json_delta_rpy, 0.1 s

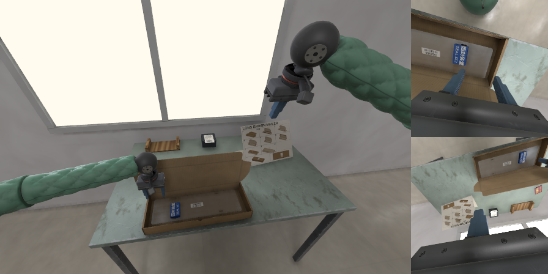R 572 -301 1440, 34 0 -94, -2 100 -1, 0. L 623 162 1025, 0 0 -100, -2 100 0, 64. Base. Camera 152 -13 1649, 83 -11 -55, -14 -99 0

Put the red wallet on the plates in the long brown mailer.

{"left": {"position": {"x": 2.2, "y": 17.6, "z": 15.9}, "rotation": {"roll": -0.1, "pitch": -0.1, "yaw": 0.5}}}
